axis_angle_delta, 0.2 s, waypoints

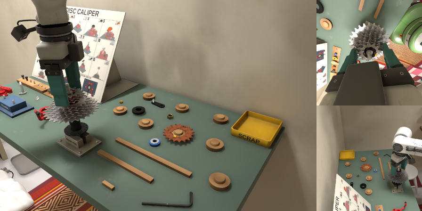R 581 206 145, 0 0 -100, -74 -67 0, 70. Base. Camera 363 -317 395, 60 63 -48, 71 -70 -2

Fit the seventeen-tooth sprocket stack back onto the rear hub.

position: 0.0 0.0 -0.2; rotation: -0.12 -0.20 0.97 0.5; gripper: 6.0
base: 0.0 0.0 0.0
